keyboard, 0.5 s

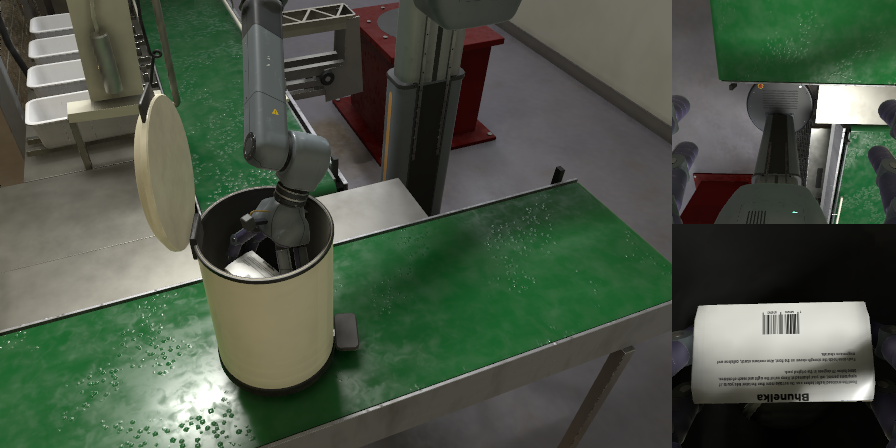R -140 798 715, -32 89 -31, -70 0 72, 114, tips 22 -68 176, 22 66 176, -22 66 176, -22 -67 176. L 474 308 1109, 0 100 0, -93 0 -36, 151, tips 22 88 176, 22 -88 176, -22 -88 176, -22 88 176. Camera 1864, 0 67 74, 100 0 0

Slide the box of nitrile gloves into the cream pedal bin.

R> f8 s1 x15
